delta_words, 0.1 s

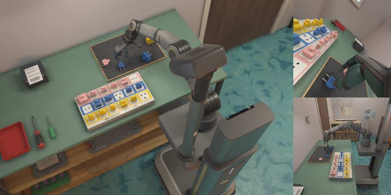R -174 1317 1059, 4 100 -7, -96 2 -28, 17, tips 13 19 104, 13 59 105, 5 37 62. Base. Camera 1415, -2 85 52, 100 3 0

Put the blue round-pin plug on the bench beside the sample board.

R left 15 down 15 away 27 tipaway 11 tipleft 4 close 1t500500500i500499500m500499500 B500500500
